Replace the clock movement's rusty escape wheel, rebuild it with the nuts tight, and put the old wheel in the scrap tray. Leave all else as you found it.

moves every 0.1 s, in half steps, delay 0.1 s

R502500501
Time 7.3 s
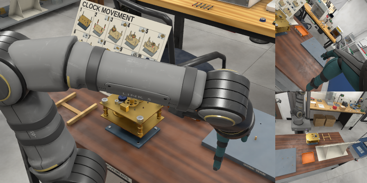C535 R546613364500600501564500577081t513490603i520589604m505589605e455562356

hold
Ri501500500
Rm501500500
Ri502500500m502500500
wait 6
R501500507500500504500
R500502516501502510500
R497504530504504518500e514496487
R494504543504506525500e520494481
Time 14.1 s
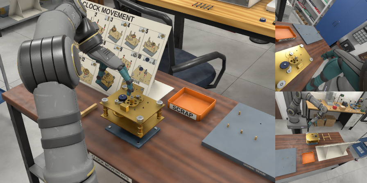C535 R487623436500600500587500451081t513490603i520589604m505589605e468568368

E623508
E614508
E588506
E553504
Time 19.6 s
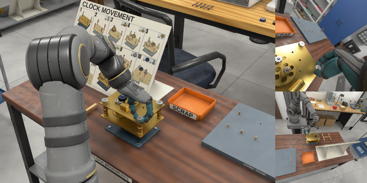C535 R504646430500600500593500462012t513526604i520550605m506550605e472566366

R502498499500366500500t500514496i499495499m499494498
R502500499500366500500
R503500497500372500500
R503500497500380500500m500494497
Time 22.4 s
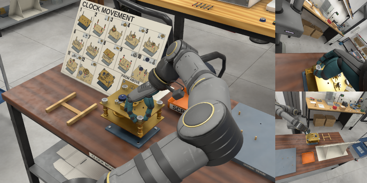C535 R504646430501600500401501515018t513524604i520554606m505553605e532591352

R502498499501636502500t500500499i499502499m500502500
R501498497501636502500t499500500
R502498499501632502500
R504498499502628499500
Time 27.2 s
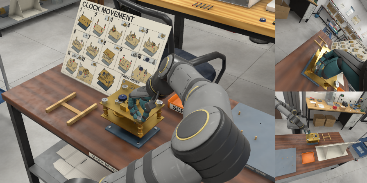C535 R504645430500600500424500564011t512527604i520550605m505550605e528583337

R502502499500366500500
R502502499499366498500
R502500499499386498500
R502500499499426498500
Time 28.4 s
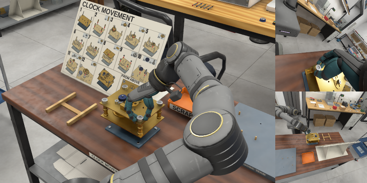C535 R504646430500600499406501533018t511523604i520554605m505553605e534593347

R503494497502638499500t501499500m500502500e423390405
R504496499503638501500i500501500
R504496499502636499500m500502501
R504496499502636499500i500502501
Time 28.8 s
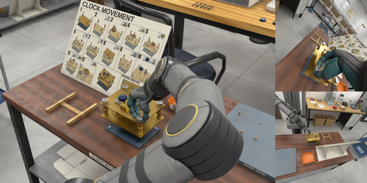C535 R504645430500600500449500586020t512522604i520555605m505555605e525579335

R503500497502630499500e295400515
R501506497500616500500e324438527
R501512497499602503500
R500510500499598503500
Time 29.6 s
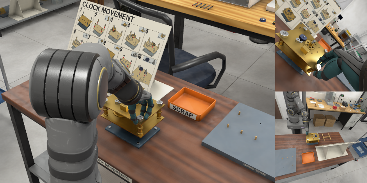C535 R504646429499600499573501569022t512522604i520557606m505556605e481560341

R501496502501634497500
R500498500502634499500
R498498501500634500500
R498500501500634500500
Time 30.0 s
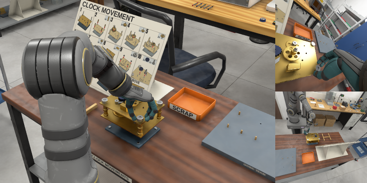C535 R505646430500600500600500498022t512522604i520557606m506556605e474562355

R498500501500634500500e470554604
R498500501500620500500t500504500i500495500m500495500
R500498500500580500500t500505500i500494500m500494500
Ri500493500m500494500
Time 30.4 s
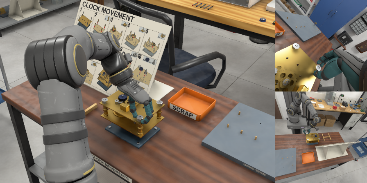C535 R504646430500600500572500430018t512523604i520554606m506554606e469570372

R502498499500512500500t500505500i500493500m500494500
Rt501502499i500498499m499498499
R502500499t501507498i499496498m499496498
Rt502512496i498494497m499494496
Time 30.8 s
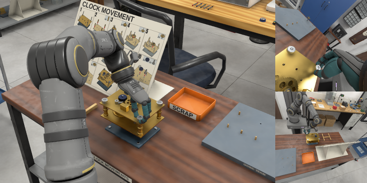C535 R504646430500600500564500423013t512525605i521551606m506551606e469572376

Rt502514496m500493497
R502498499501498502500t502514496i499493498
R502498499501468502500
R502498499500426500500
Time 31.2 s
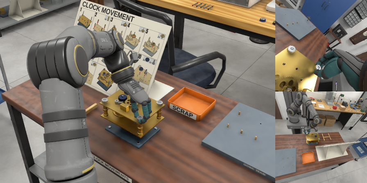C535 R504646430500600500565500424011t512526604i520550606m506550605e469572376

R502498499500390500500
R502498499500372500500
R502498499500368500500
R502500499500366500500
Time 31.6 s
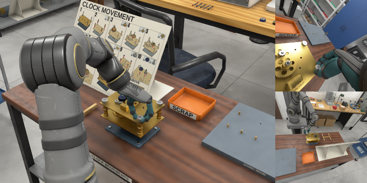C535 R504646430500600500599500485011t513526604i521550606m506549605e471564361

R502500499500366500500
R500500500500366500500
R500500500500372500500
R500500500500376500500
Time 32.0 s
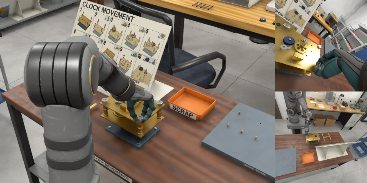C535 R504646430500600500586500551011t513526604i521550606m506549605e477560348

R500500500500386500500e544502446
R500498500502394499500t500513496i498491497
R502498499503402501500e588514468
R503496501500400500500
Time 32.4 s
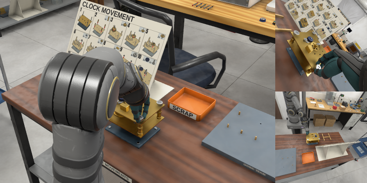C535 R504645430500600500535500594011t513527604i521551606m506550606e485560337

R503498501500388500500
R501502502498376501500
R502504499498368501500
R502504499498366501500
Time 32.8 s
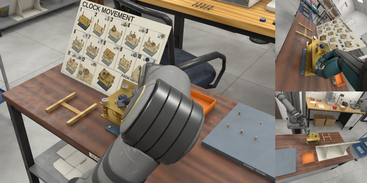C535 R504645430501600500461500592010t513527604i521550606m506550605e519574333

R502504499498366501500
R502504499501366502500
R502504499501366502500
R502502499500366500500
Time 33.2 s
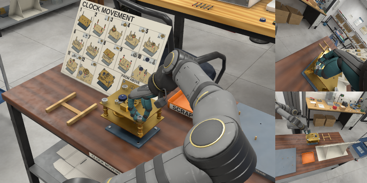C535 R504645430500600500411500547010t513527604i521550606m506550605e533590341

R502502499499366498500
R500502500499390498500e478528603
R502502499498432501500
R502500499500470500500t500507498i499497499m500497499e486492528
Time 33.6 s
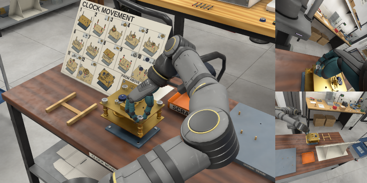C535 R504645430500600500403500476010t513527604i521549605m506550605e535601360

R502500499t500501500i500501500m500500501
R502500499501522497500t500499500m500501500
R502500499499566498500t500499500i500502500m500502500
R502498499499606498500t500498500i500502500m500503500
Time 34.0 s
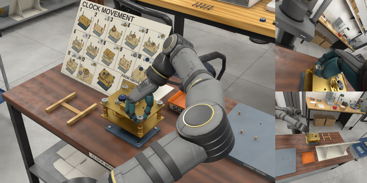C535 R504646430500600500403500475013t512525605i521551606m506551606e533600363

R502496499500628500500t500498500i500502500m500503500
R502496499502634499500t500496500i500505500m500505500
R501496497503636501500t500497500i499504500
R501496497503636501500t500499500
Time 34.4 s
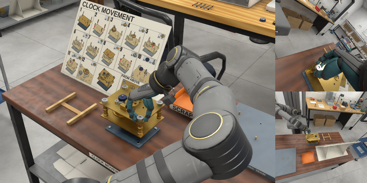C535 R504646430501600499415501553022t512522605i521556606m506556606e532588342

R499498498503636501500
R500498500503636501500
R502498499502636499500
R502500499502628499500e295406517
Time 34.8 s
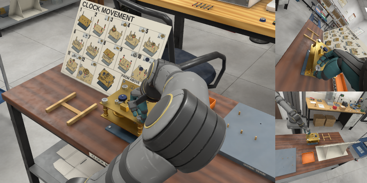C535 R504645430500600500469500595022t512522605i520557606m506557606e517573333

R501506497500614500500
R499512498499600503500
R501512497499598503500
R501506502501606502500
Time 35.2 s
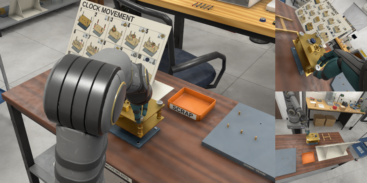C535 R504645429500600499534501594022t512522605i520557606m506557606e487560336

R503500503502616499500
R504496505503624497500
R503496503503630497500
R501496502501634497500
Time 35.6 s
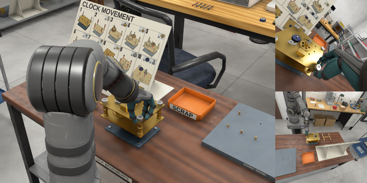C535 R505646430500600500590501544022t512522605i520557606m506557606e478560348

R498496501502634499500e453528601
R498498501500634500500
R498498501500634500500
R500498500500634500500
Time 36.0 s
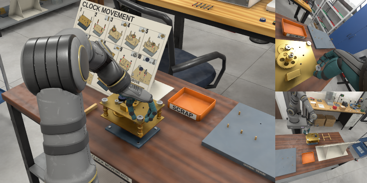C535 R505646430500600500597500476022t512522605i520557606m506557606e472564360

R500500500500616500500t500506500i500494500m500495500
R500500500500576500500m500494500
Rt500506500i500493500m500494500
Rt501500500i500493500m500494500
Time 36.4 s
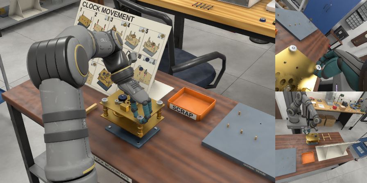C535 R504646430500600500565500424014t512526605i520552606m506552606e469572376

Rt501504499i500497499m500498499
Rt501510497i499496498m500496498
Rt501515495i498495497m499495497
Rt501512497i499495498m499496498
R502498499500498500500
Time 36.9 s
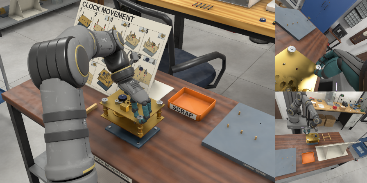C535 R504646430500600500564500423012t512527604i520550606m505551606e469572376

R501498497500466500500t501510497
R501498497500422500500
R501498497498386501500
R502498499498372501500
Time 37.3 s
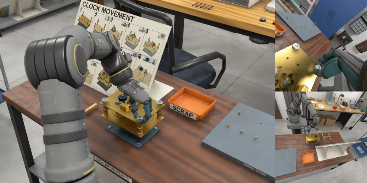C535 R504646430500600500582500442012t513526605i521550605m505551605e469570372

R502498499500366500500t501513496i498494498m500495498
R502498499500366500500t501514496i498493498
R502498499500364500500t501515495
R502500499500366500500
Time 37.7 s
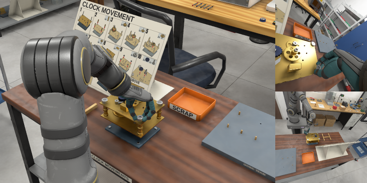C535 R504646430500600500597500525011t513526605i520550606m505550605e475561352

R501500497500370500500t500515495
R501500497501376502500
R502498499501384502500e546500446
R502498499503394501500
